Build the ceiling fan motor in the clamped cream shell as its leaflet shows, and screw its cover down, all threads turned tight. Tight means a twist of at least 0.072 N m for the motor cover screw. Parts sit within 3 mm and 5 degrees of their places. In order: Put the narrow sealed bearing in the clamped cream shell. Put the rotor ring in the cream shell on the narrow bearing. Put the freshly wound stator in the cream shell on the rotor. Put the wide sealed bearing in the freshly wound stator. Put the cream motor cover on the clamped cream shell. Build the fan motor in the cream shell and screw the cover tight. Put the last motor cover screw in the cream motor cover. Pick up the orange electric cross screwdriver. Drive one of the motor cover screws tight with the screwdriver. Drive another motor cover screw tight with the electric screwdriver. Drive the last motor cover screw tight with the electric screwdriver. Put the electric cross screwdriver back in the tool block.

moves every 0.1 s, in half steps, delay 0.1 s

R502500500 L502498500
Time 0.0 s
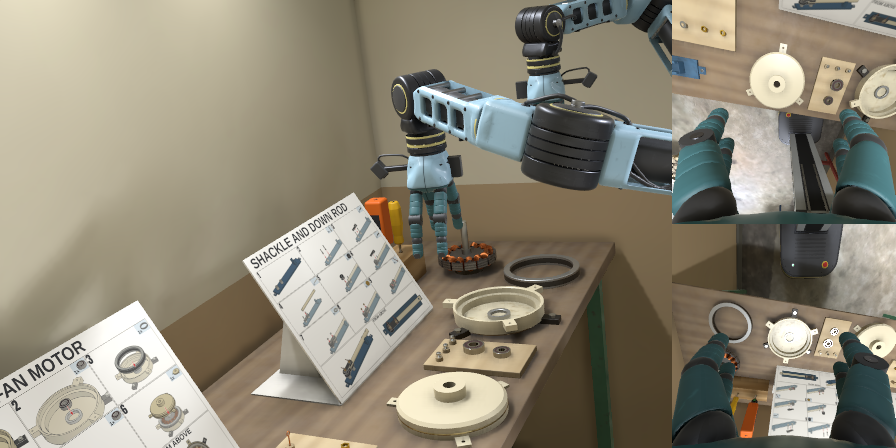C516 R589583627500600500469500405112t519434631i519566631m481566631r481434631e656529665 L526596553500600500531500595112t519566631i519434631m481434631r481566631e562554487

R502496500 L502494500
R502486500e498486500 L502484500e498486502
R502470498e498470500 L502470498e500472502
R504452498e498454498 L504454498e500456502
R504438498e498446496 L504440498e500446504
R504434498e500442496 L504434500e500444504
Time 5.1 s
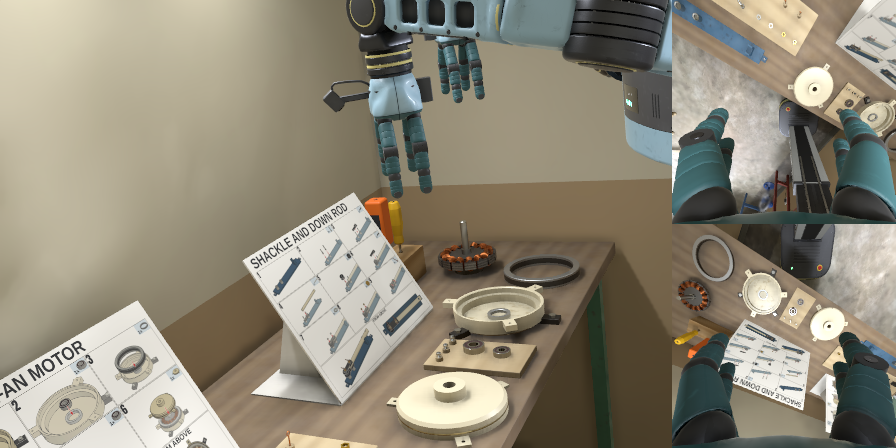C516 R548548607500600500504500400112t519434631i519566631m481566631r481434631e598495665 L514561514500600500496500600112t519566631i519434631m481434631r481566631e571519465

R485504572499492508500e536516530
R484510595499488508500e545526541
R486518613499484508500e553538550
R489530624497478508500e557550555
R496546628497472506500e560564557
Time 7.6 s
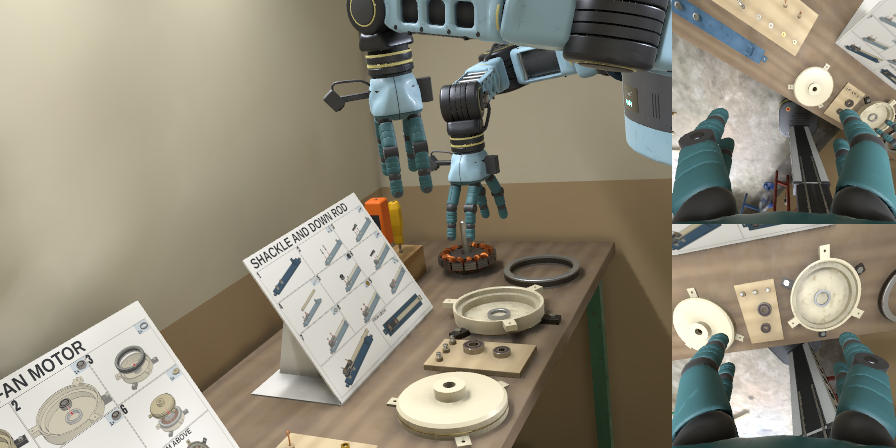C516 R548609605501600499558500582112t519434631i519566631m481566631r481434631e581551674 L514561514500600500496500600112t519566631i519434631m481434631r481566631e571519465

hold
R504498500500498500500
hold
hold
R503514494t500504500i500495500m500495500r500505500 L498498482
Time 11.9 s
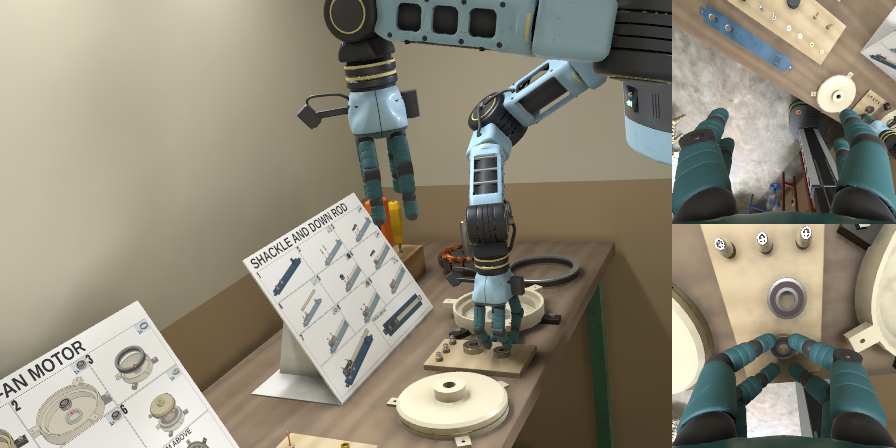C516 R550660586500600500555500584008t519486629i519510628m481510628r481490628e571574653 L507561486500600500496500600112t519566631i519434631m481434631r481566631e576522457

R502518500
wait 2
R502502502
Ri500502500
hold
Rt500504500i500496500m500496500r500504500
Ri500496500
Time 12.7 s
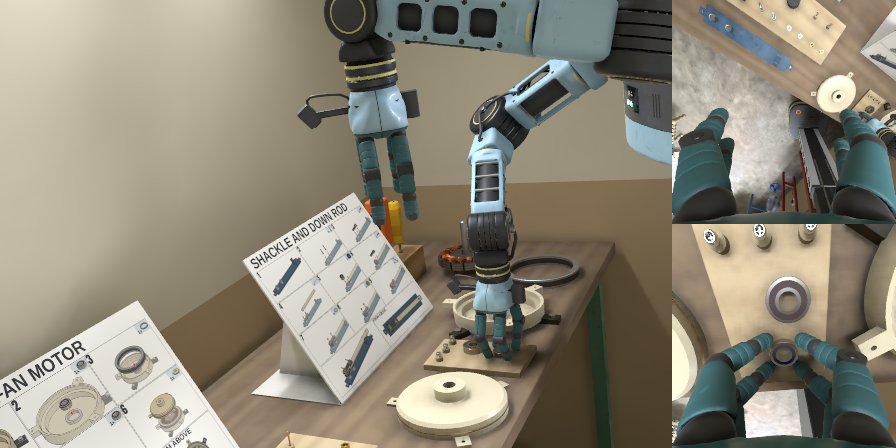C516 R550663586500600500555500584022t519481631i519519631m481519631r481481631e571575652 L507561486500600500496500600112t519566631i519434631m481434631r481566631e576522457

R502504502t500505500r500505500
Rt500505500i500496500m500495500r500505500
Rt500502500i500498500m500498500r500502500
Rt500503499i500495499m500495499r500505499
Rt500505498i500492497m500492497r500507497 L502498502
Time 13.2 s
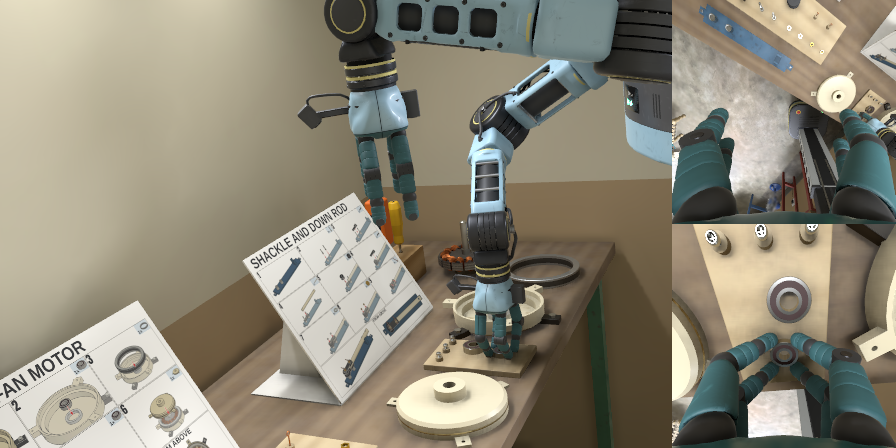C516 R549663586500600500555500584013t519486631i519515631m481514631r481486631e571575652 L507561486500600500496500600112t519566631i519434631m481434631r481566631e576522457

hold
Rr500507498
Rr500506498
R502500502
R503484508
R504466516
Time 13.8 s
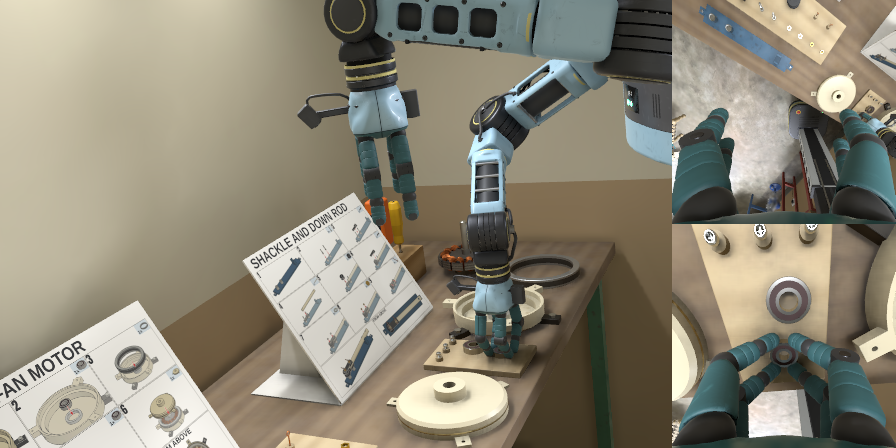C516 R550663586500600500555500584008t519488630i519512630m481512630r481489630e571575652 L507561486500600500497500600112t519566631i519434631m481434631r481566631e576522457

R506450535
R512446561
R515452591
R518464613
R520476630
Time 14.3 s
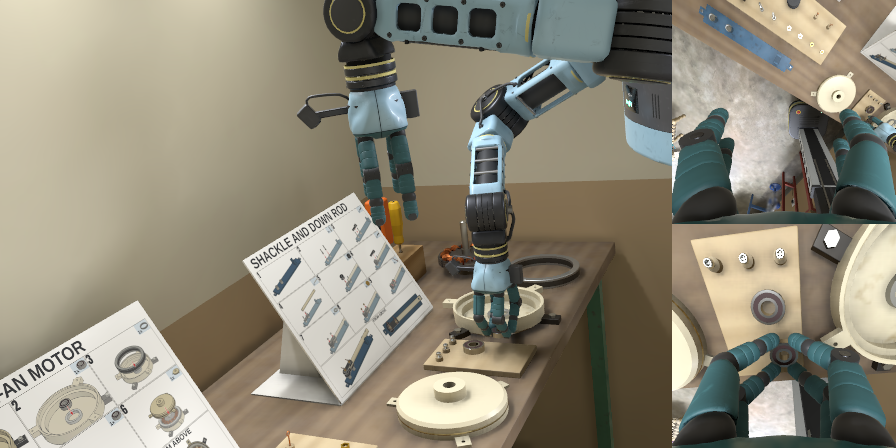C516 R551655594500600500555500584008t519488630i519512630m481512630r481489630e575570661 L507561486500600500496500600112t519566631i519434631m481434631r481566631e576522457

R521490638
R522502640
R521510634
R518514611
R514514583
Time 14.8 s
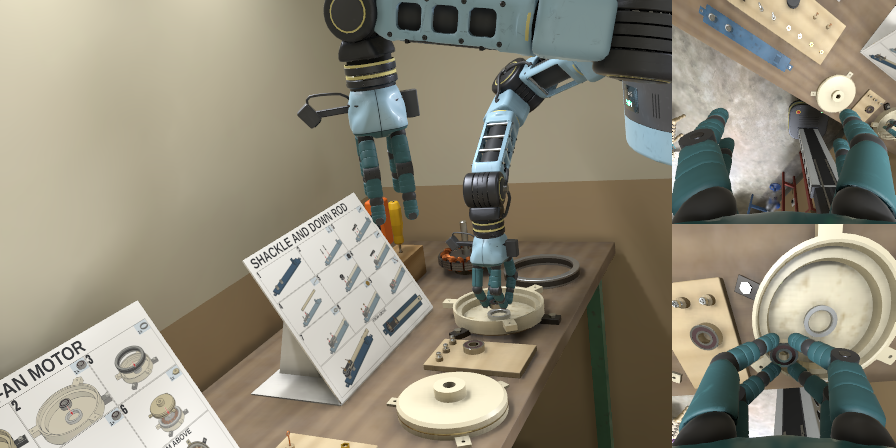C516 R555653620500600499555501584008t519488630i519512630m481512630r481489630e590561678 L507561487500600500496500600112t519566631i519434631m481434631r481566631e576522457

R510510549
hold
hold
R502500502
hold
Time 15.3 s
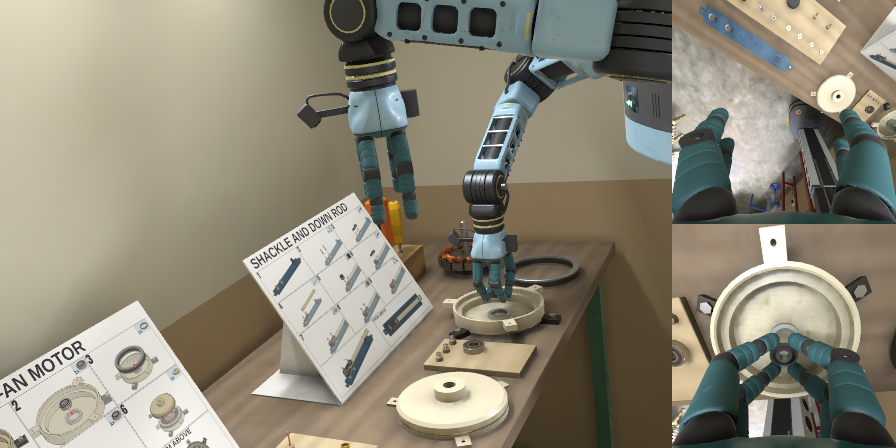C516 R557655631500600500555500584008t519488630i519512630m481512630r481489630e596557681 L507561487500600500496500600112t519566631i519434631m481434631r481566631e576522457

hold
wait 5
R502510500
R502522500
R502534500
R502538500
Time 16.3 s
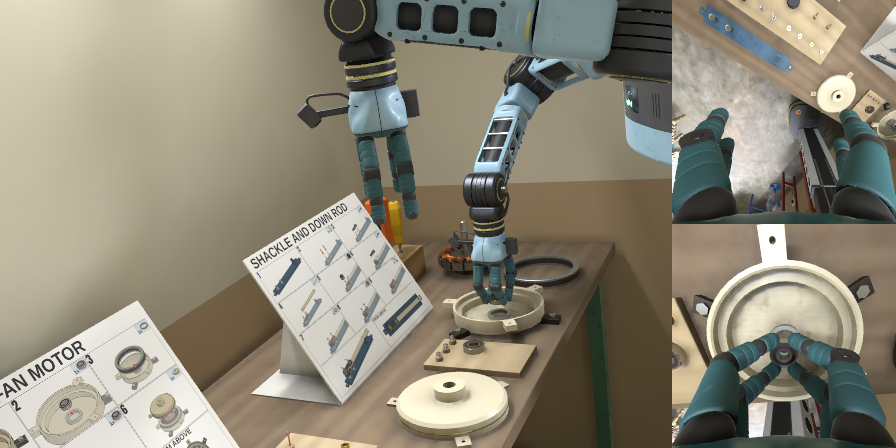C516 R557657631500600500555500584008t519488630i519512630m481512630r481489630e596558681 L507561487500600500496500600112t519566631i519434631m481434631r481566631e576522457

R502532500
R502522500
hold
hold
hold
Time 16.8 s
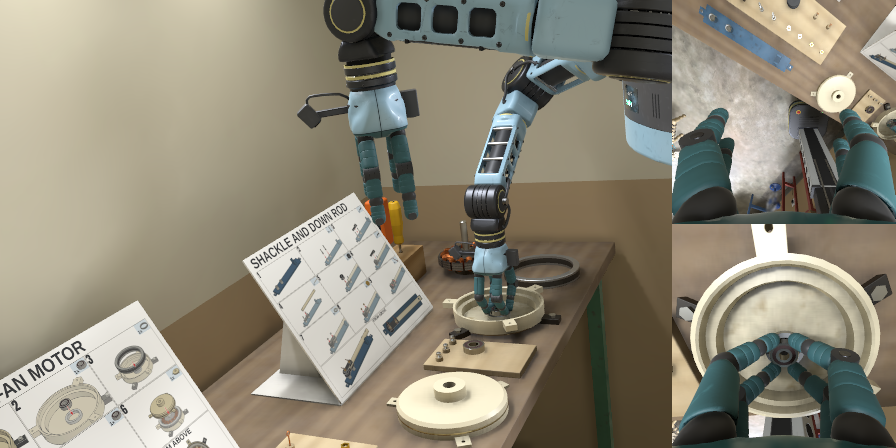C516 R557663631500600500555500584008t519488630i519512630m481512630r481489630e594561679 L507561487500600500497500600112t519566631i519434631m481434631r481566631e576522457

hold
R502502500i500496499m500496499r500504499
Rt500501500i500499500m500499500r500501500
Rt500499500i500501500m500501500r500499500
Rt500496500i500503500m500503500r500497500
Ri500503500m500503500r500497500
Rr500497500
hold
Ri500502500m500502500
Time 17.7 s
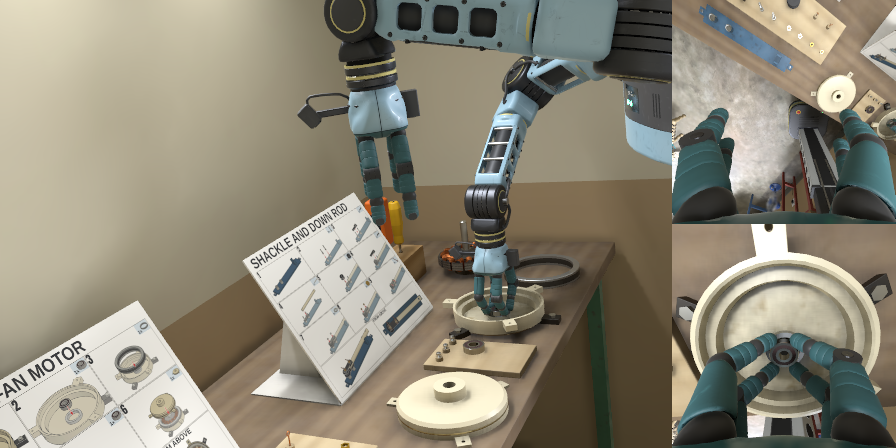C516 R557663631500600500555500583013t519485630i519514630m481514630r481487630e594561679 L507561486500600500496500600112t519566631i519434631m481434631r481566631e576522457

Ri500503500m500503500r500498500
hold
Rr500498501
Rt500498501r500498501
Ri500501501m500501501
R502498500t500502501i500499501m500499501r500502501
R502492500i500498501m500498501
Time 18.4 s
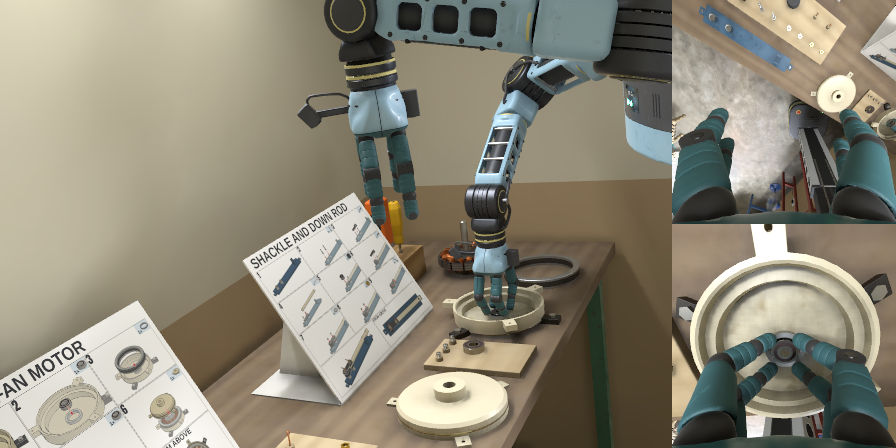C516 R557663631500600500555500583016t519485630i519517630m481516630r481485630e594561679 L507561487500600500497500600112t519566631i519434631m481434631r481566631e576522457

R502488500t500503501i500497501m500497501r500503501
R502486500t500504500i500496500m500496500r500504500
Rt500505500i500496500m500496500r500505500
Rt500505500i500495500m500495500r500505500
Rt500505500m500496500r500505500
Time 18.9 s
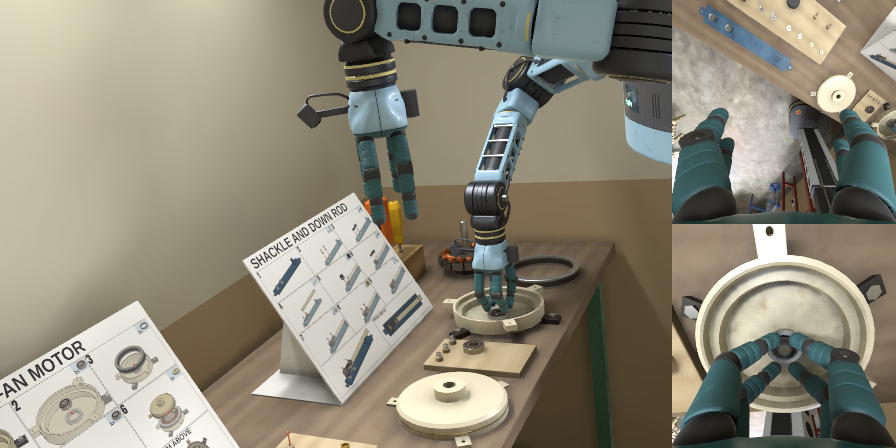C516 R557661631500600500555500584006t519490631i519513631m481512631r481490631e595560680 L507561487500600500496500600112t519566631i519434631m481434631r481566631e576522457

R502500500t500505500i500496500m500496500r500505500
R502504500i500496500m500496500r500504500
R502506500i500496500m500496500
R502508500i500495500m500496500
R502506500t500506497i500491496m500491496r500510496e492498497
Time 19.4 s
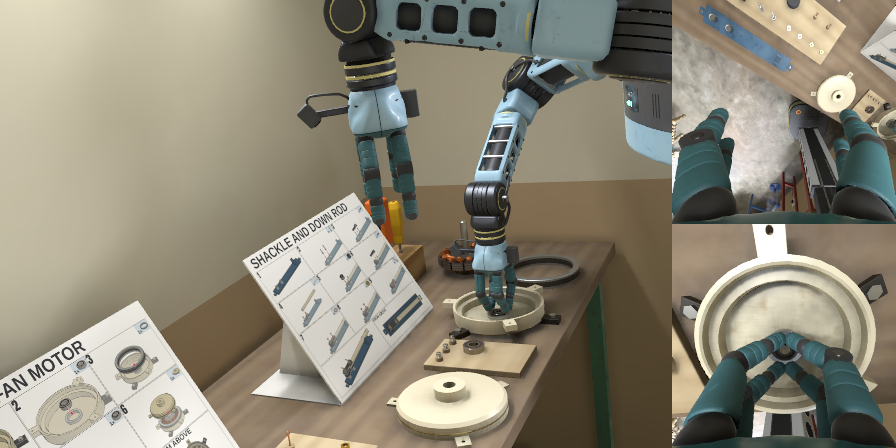C516 R557661631500600500555500584000t519495631i519508631m481508631r481494632e595560680 L507561487500600500496500600112t519566631i519434631m481434631r481566631e576522457

R502504500t500505498i500495497m500495497r500507497
R502504500t500507497i500491496m500492496r500510496
hold
Ri500490496m500490496r500511495
Rt499507497i500488495m500489495r500512494
Rt499505498i500491496m500492497r500509496
R502500500
R502484500t500493502i500503500m500504501r500497500
